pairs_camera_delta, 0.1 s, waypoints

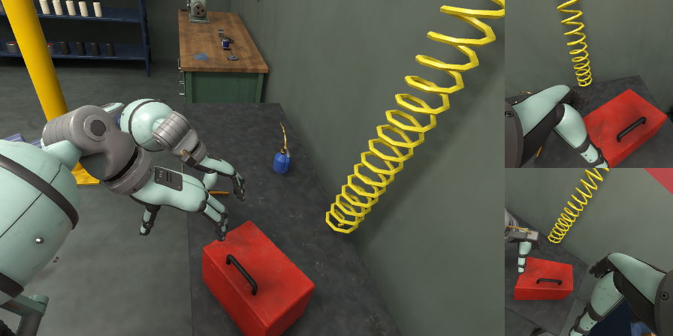R -114 95 498, -10 76 64, 98 -5 21, 96, tips 15 -12 123, 21 106 124, 4 106 125, -13 107 122. L -78 84 752, -3 91 42, -84 20 -51, 96, tips 15 12 123, 21 -106 124, 4 -106 125, -13 -107 122. Camera 1808, 10 -76 -64

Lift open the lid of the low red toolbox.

R: position x=+0 y=+0 z=+1 | L: position x=+12 y=+8 z=-25 rotation rx=+5.0 ry=+1.9 rz=-1.9
